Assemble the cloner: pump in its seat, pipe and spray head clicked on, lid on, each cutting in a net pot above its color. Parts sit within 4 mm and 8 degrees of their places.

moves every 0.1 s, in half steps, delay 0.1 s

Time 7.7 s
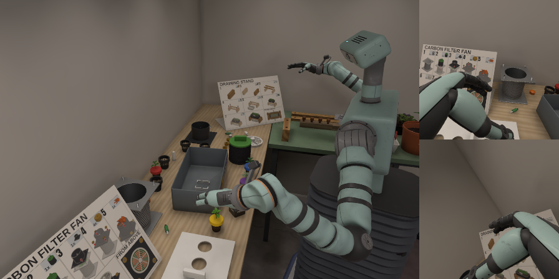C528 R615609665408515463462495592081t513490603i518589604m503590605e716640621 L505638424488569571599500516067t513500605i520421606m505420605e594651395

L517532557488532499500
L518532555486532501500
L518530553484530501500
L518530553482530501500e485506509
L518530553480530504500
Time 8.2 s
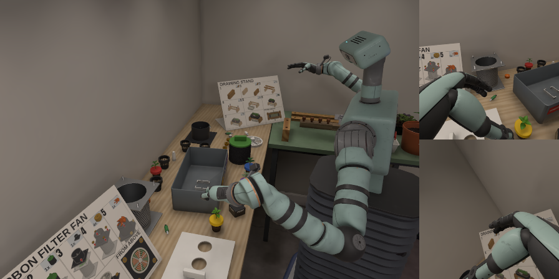C528 R615609665408515463462495592081t513490603i518589604m503590605e716640621 L511649439509578562599500486068t513501605i520420606m505420605e591653397

L518530553480530506500
L518530553481530508500
L518530553483530507500
L518530553483528507500e481512518
L518530553483528509500
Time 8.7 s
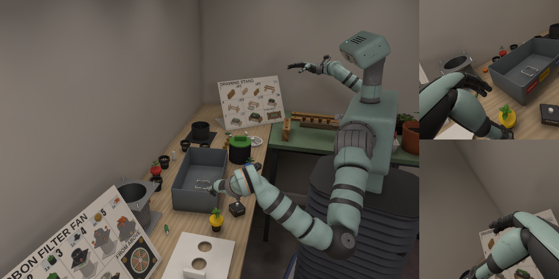C528 R615609665408515463462495592081t513490603i518589604m503590605e716640621 L516658454520589542591500458068t513501605i520420606m505420605e587655400

L520530553485530511500
L520530553485530511500
L520530553485530513500
L522530552485530513500e486524527
L522530552487528513500
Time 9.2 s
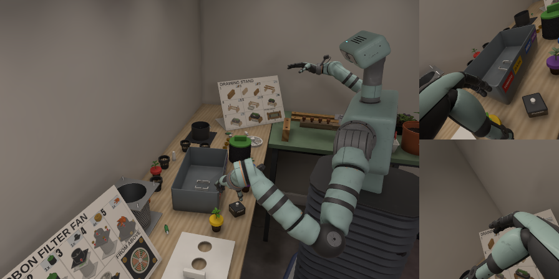C528 R615609665408515463462495592081t513490603i518589604m503590605e716640621 L521668468518596521575500434068t513501605i520420606m505420605e582659405

L520530553487528515500
L520532549489528515500
L520534545491526515500
L517528537493522513500e498528528
L512524527495516508500e502524526
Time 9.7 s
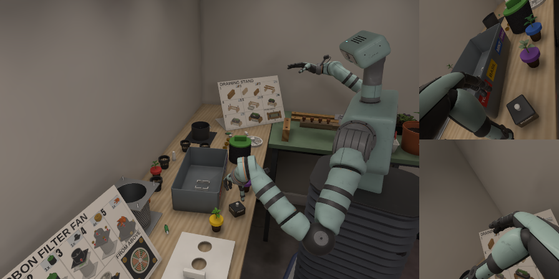C528 R615609665408515463462495592081t513490603i518589604m503590605e716640621 L526678482508600505555500416068t513501605i520420606m505420605e580666413

L507518517496510506500
L507510509498506504500
L504506502
hold
hold
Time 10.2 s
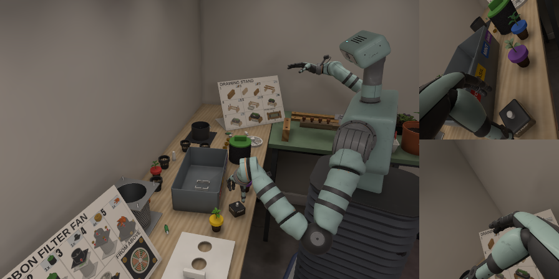C528 R615609665408515463462495592081t513490603i518589604m503590605e716640621 L528683487503600501547500412068t513501605i520420606m505420605e581670417

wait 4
L500498496
hold
hold
hold
L502506500
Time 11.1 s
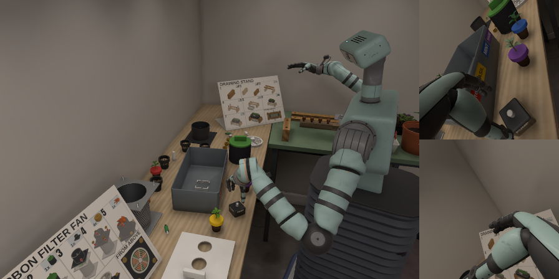C528 R615609665408515463462495592081t513490603i518589604m503590605e716640621 L527683486503600501547500412068t513501605i520420606m505420605e581670417

L502516500
L504532500
L504544500
L502550500e530530520
L502548500e530528522
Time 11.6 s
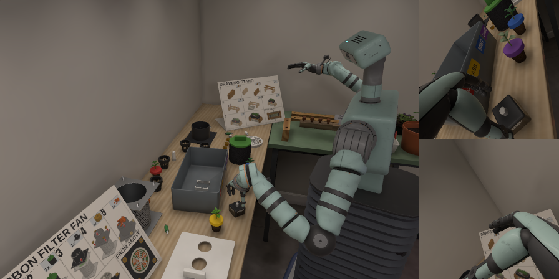C528 R615609665408515463462495592081t513490603i518589604m503590605e716640621 L528690487503600501547500412068t513501605i520420606m505420605e585673419

L504536500e521518514
L502522500
L502508498
hold
hold
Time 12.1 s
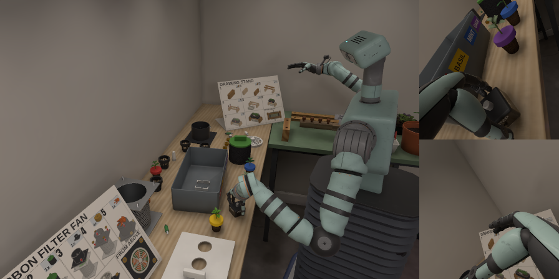C528 R615609665408515463462495592081t513490603i518589604m503590605e716640621 L528699487503600501547500412068t513501605i520420606m505420605e590678422

Lt500497500i500502500m500503500
Lt500492500i500507500m500508500
Lt500488500i500511500m500512500
Lt500489500i500511500m500512500
Lt500490500i500510500m500505500
Lt500502500i500504500m501500500
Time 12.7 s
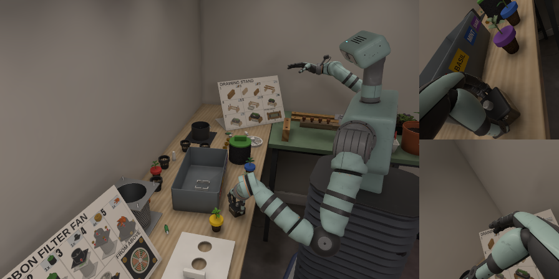C528 R615609665408515463462495592081t513490603i518589604m503590605e716640621 L528699487503600501547500412047t513491605i520431606m505431605e590677422

Lt500491499m500504499
Lt501480497i499507499m500510498
Lt502471494i499512498m499514497
L500488500
L500476502500502500500t502472493i499514497m499515496
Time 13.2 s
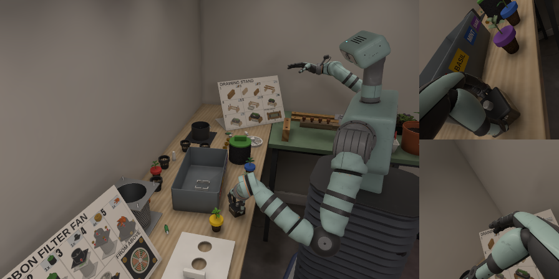C528 R615609665408515463462495592081t513490603i518589604m503590605e716640621 L528699487503600501547500412044t513489604i520432605m505432605e590677422

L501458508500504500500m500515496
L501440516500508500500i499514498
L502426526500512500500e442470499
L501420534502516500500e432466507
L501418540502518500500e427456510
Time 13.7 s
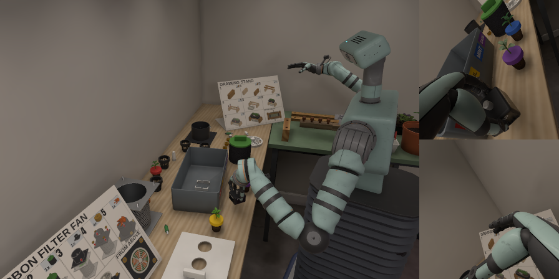C528 R615609665408515463462495592081t513490603i518589604m503590605e716640621 L528684492503600501540500408044t513489604i520432605m506432605e580672420

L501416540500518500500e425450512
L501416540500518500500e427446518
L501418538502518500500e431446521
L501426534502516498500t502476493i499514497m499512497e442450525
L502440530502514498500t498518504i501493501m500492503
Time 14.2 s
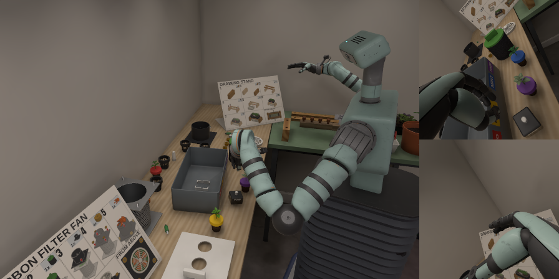C528 R615609665408515463462495592081t513490603i518589604m503590605e716640621 L528662503503600500524500403007t515465599i519445604m505446602e560658424

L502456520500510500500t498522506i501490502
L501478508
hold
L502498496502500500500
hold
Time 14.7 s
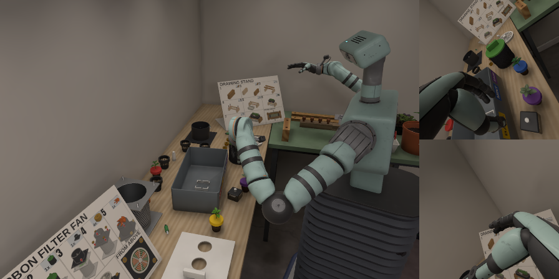C528 R615609665408515463462495592081t513490603i518589604m503590605e716640621 L528655507504600500518499402034t513484604i520437605m505437605e552651428

hold
L502500498500496500500t500503500i500497500m500496500
L502506500500492500500t500509500i500491500m500491500
L500514500500486502500t500511500i500489500m500489500
L502520500500478502500
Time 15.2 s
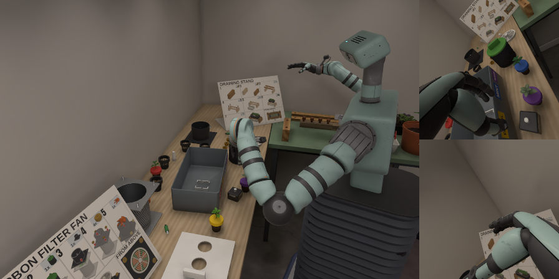C528 R615609665408515463462495592081t513490603i518589604m503590605e716640621 L528657507504600500522500403045t513489604i520431605m505431605e553651427

L502526502500472502500t500505500
L502528502500468504500m500498500
L502530502498468504500e518526503
L502532502498468502500e517526507
L502532502498468502500e515524507
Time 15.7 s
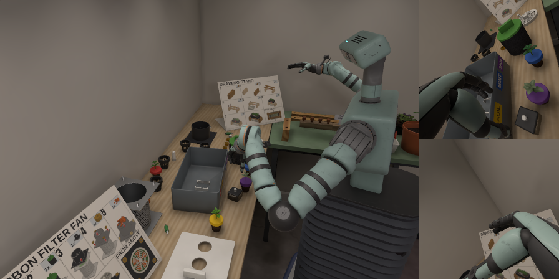C528 R615609665408515463462495592081t513490603i518589604m503590605e716640621 L528665508501600500549500413059t513496604i520425605m505425605e557657427

L502530502498468504500
L502530504498468504500
L500532504498466502500
L502530504498468502500
L502530504498468502500
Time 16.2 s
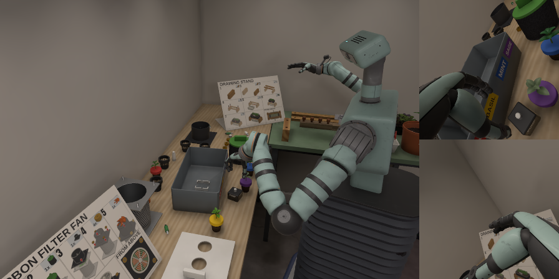C528 R615609665408515463462495592081t513490603i518589604m503590605e716640621 L528674510499600498574500433059t513496604i520425605m505425605e561663429

L500530506498472502500
L500528504498478502500
L502522502500488502500
L502514500500494500500
hold
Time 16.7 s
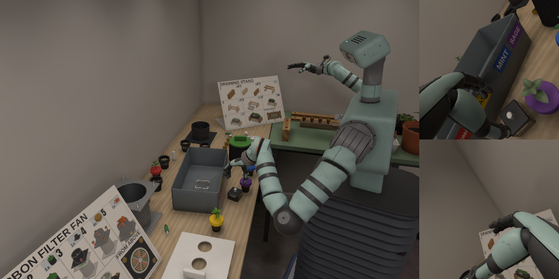C528 R615609665408515463462495592081t513490603i518589604m503590605e716640621 L528682511498600497586500449059t513496604i520425605m505425605e564668433

L500500498
hold
hold
L502506496
L500516496
L500532496
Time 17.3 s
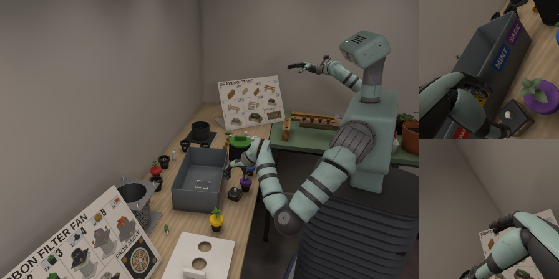C528 R615609665408515463462495592081t513490603i518589604m503590605e716640621 L528684511498600497586500449059t513496604i520425605m505425605e564668433

L500544496
L500550496
L502548496
L502536496
L500520498
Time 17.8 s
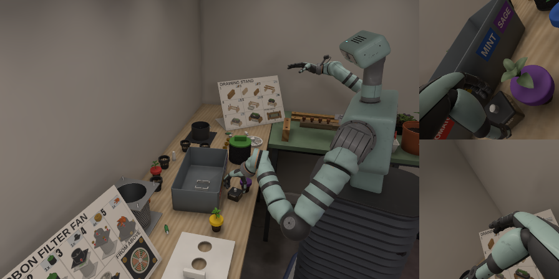C528 R615609665408515463462495592081t513490603i518589604m503590605e716640621 L528696510499600497586500449059t513496604i520425605m505425605e570672431

L500510498
hold
hold
hold
Lt500494500i500506500m500506500
Lt500489500i500511500m500511500
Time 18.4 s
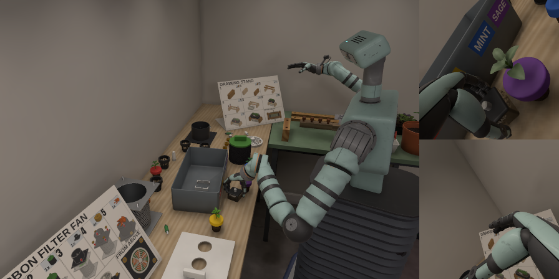C528 R615609665408515463462495592081t513490603i518589604m503590605e716640621 L528699510498600497586500449059t513496604i520425605m505425605e571672431

Lt500493500i500503500m500503500
Lt501485499i500506500m500506499
Lt502475496i499509499m500509498
Lt502474495i499512499m500512498
L502492498t502473494i499516498m500515497
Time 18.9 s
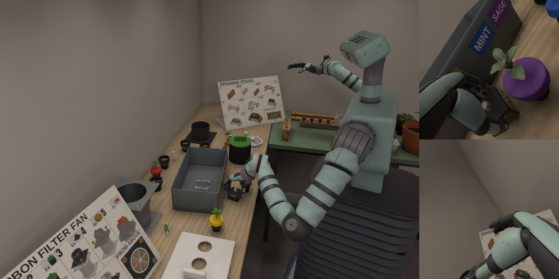C528 R615609665408515463462495592081t513490603i518589604m503590605e716640621 L528699510498600497586500449045t513488605i520431605m505431605e571672431

L502480498t502473493
L500460498500504500500
L500438496500510500500
L502414496500518500500
L502400496500522500500
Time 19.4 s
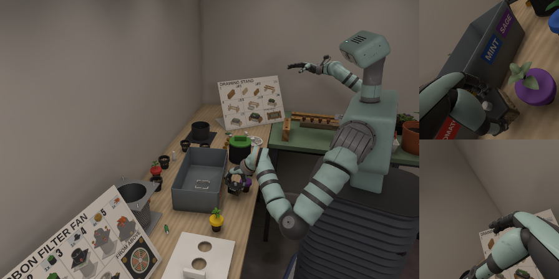C528 R615609665408515463462495592081t513490603i518589604m503590605e716640621 L528689510498600497583500445044t513488605i520432605m506431605e568670431

L500394496500524500500
L500392496500528500500
L502390496500528500500e450434498
L502390496500528500500e454432502
L502404496500528500500e462438499
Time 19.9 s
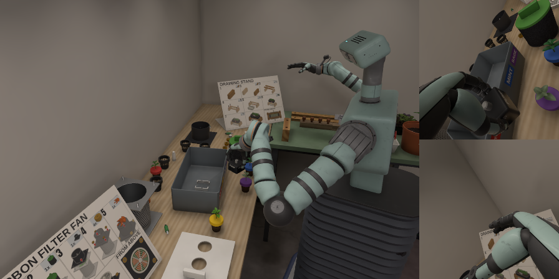C528 R615609665408515463462495592081t513490603i518589604m503590605e716640621 L528660510497600497567500426044t513488605i520432605m506431605e554654429

L502430494500528500500e478458498
L501464490500526498500e494488496
L501502490502522498500e510518497
L501524492502516500500e518534497
L501526492500512500500e518530499
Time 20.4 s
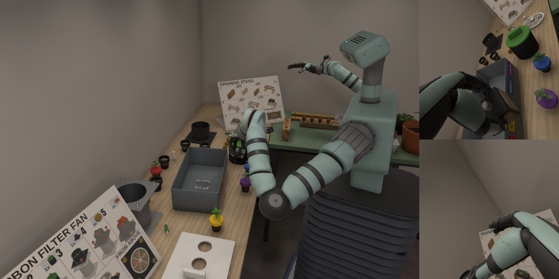C528 R615609665408515463462495592081t513490603i518589604m503590605e716640621 L528651508497600499547500412044t513488605i520432605m506431605e550647428

L502518494
L502506498
hold
hold
hold
B504500500
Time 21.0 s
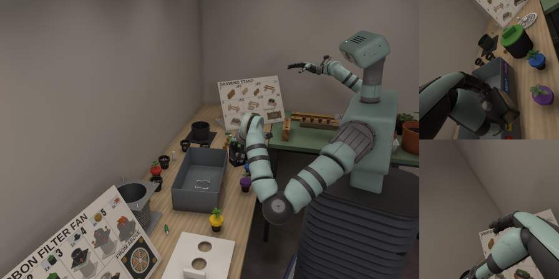C528 R615609665408515463462495592081t513490603i518589604m503590605e716640621 L528654508497600498544500410044t513488605i520432605m506431605e553651428

B515500500
B529500500
B542500500
B551500501
B556501501
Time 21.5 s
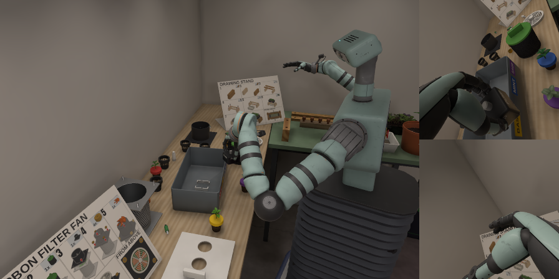C528 R606609670408514463462494592081t513490603i518589604m503590605e706639627 L519654513497600499544500410044t513488605i520432605m506431605e542651434

B555501500
B548500500
B537500500
B524500500
hold
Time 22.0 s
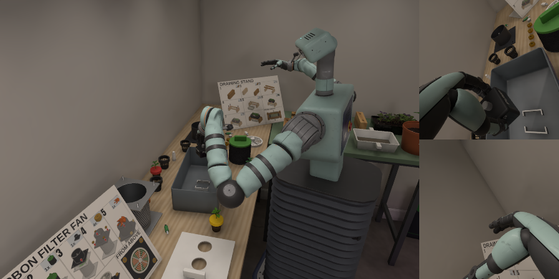C528 R579610684408515463462495592081t513490603i518589604m503590605e683640639 L493655527498600498544499410044t513488605i520432605m506431605e519651447

hold
hold
hold
hold
hold
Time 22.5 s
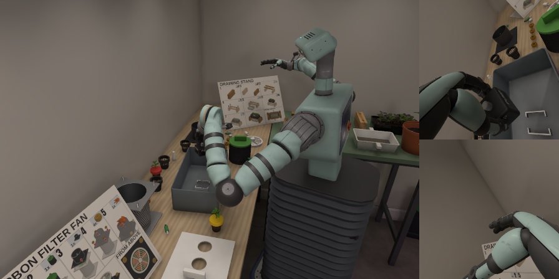C528 R580609684408514463462495592081t513490603i518589604m503590605e680640641 L493654527497600499544500410044t513488605i520432605m506431605e517651448

hold
hold
hold
hold
L500492498500498500500
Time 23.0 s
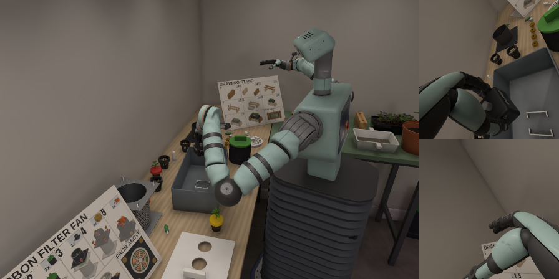C528 R579609685408515463462495592081t513490603i518589604m503590605e680640641 L492654527497600498544500410044t513488605i520432605m506431605e517651448

L500486500500496500500
L500490500498490500500
L502498500496484502500
L502514500496476502500
L502530500496470500500
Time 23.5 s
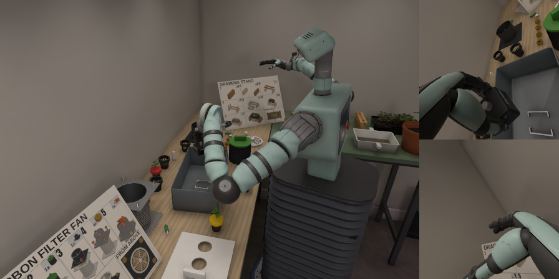C528 R578609685408515463462495592081t513490603i518589604m503590605e680640641 L492653528497600497551499414044t513488605i520432605m506431605e515648448

L502540500496466500500e505514508
L500544502494466500500e503518512
L500544502494466500500e499514514
L500542502494466500500e499512516
L502544500494466500500e499512518
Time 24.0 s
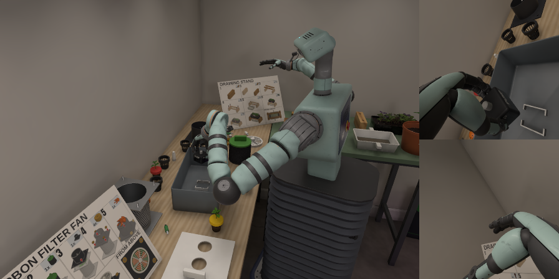C528 R579609685408515463462495592081t513490603i518589604m503590605e680640641 L492665528499600491575495434044t513488605i520432605m506431605e516651450

L502542500494466498500e500514520
L502544500494466498500
L500542502494466498500
L500544502496466498500
L500544500496468496500
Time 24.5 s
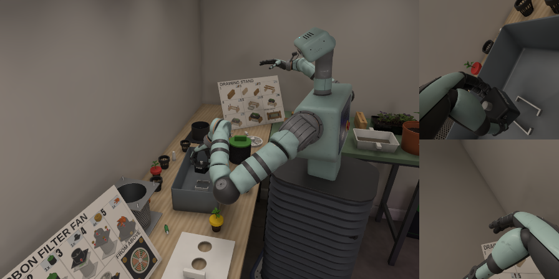C528 R579609685408515463462495592081t513490603i518589604m503590605e680640641 L492678529504599485592491463044t513488605i520432605m506431605e516655456

L500542498496474496500
L500540498496480498500
L500530498498486500500
L502520498
L502508498500498500500
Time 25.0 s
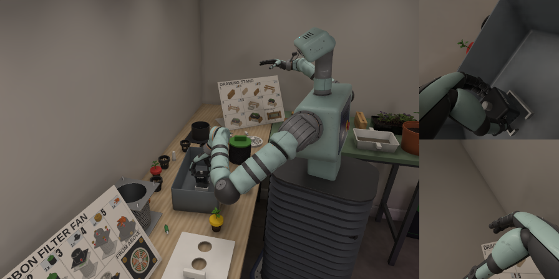C528 R579609685408515463462495592081t513490603i518589604m503590605e680640641 L492690529510598483598488485044t513488605i520432605m506431605e517660460

hold
hold
hold
L500498498
L500502496
L502502496
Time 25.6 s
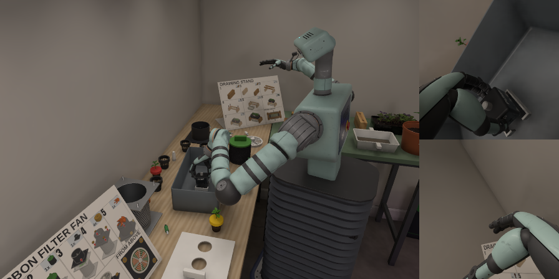C528 R579609685408515463462495592081t513490603i518589604m503590605e680640641 L492692529510598483598487486044t513488605i520432605m506431605e518661460

L502502496502500500500
L500504496
L500506498
L502504502
L502500504
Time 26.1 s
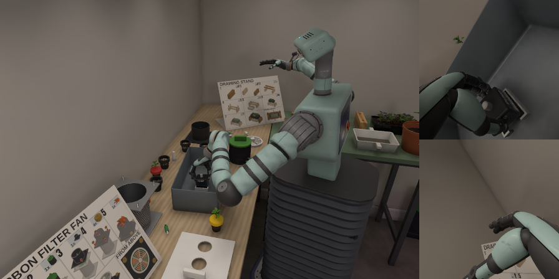C528 R579609685408515463462495592081t513490603i518589604m503590605e680640641 L492694529510598483598488486044t513488605i520432605m506431605e518661459

L500498500504500500500
L500498496510500497500
L500500494514500497500
L500500494512498499500
L498498494510498499500
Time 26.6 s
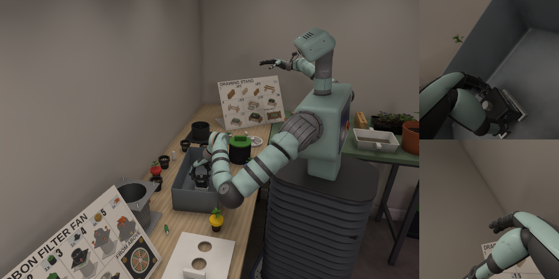C528 R579609685408515463462495592081t513490603i518589604m503590605e680640641 L492695529512599490598487486044t513488605i520432605m506431605e520662457

L496498496506500502500
L500498496504500506500
L504500496503500508500
L504502496501500510500
L504504498501500510500
